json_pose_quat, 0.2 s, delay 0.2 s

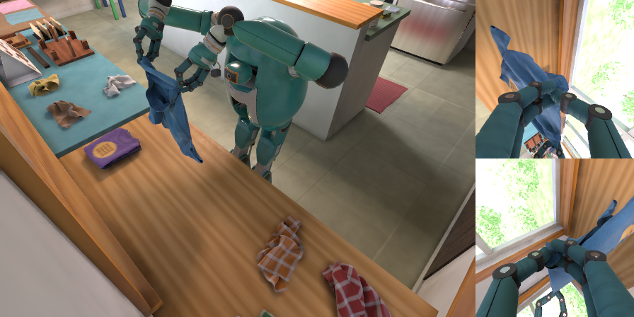R 496 -101 1270, 73 44 -53, -58 -3 -82, 0, tips 0 -11 145, 12 3 146, -12 2 145. L 499 125 1272, 56 -35 -75, 79 -5 62, 0, tips 0 3 142, 12 -6 145, -12 -5 145. Base. Camera 884 777 1761, -46 -49 -74, -72 69 0
{"right": {"position": [0.496, -0.101, 1.270], "rotation": [0.453, -0.694, 0.531, -0.178], "gripper": 0.000, "thumb": [0.000, -0.011, 0.145], "index": [0.012, 0.003, 0.146], "middle": [-0.012, 0.002, 0.145]}, "left": {"position": [0.499, 0.125, 1.272], "rotation": [0.337, 0.717, 0.601, 0.111], "gripper": 0.000, "thumb": [0.000, 0.003, 0.142], "index": [0.012, -0.006, 0.145], "middle": [-0.012, -0.005, 0.145]}, "base": [0.000, 0.000, 0.000]}

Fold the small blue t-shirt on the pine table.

{"right": {"position": [0.497, -0.096, 1.268], "rotation": [0.455, -0.693, 0.534, -0.165], "gripper": 0.001, "thumb": [0.000, 0.013, 0.132], "index": [0.012, -0.013, 0.137], "middle": [-0.012, -0.015, 0.136]}, "left": {"position": [0.500, 0.123, 1.278], "rotation": [0.336, 0.714, 0.604, 0.112], "thumb": [0.000, -0.017, 0.129], "index": [0.012, 0.013, 0.135], "middle": [-0.012, 0.012, 0.135]}}
